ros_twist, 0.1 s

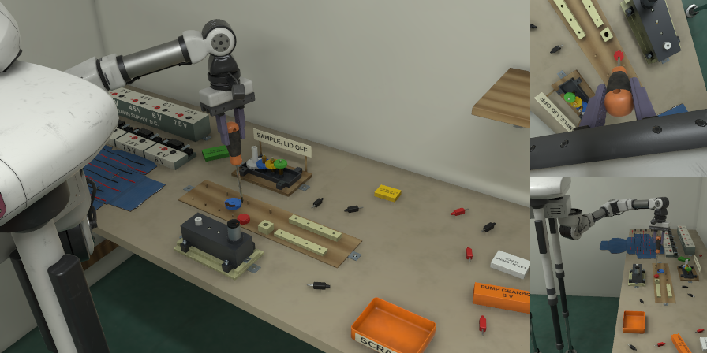R 742 -10 238, -3 -7 -100, -91 42 0, 31. Camera -229 -677 892, 72 44 -55, 49 -87 -6

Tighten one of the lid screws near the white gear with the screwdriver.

twist: {linear: {x: -0.119, y: 0.048, z: 0.054}, angular: {x: 0.18, y: -0.06, z: -0.15}}
gripper: {position: 0.022}
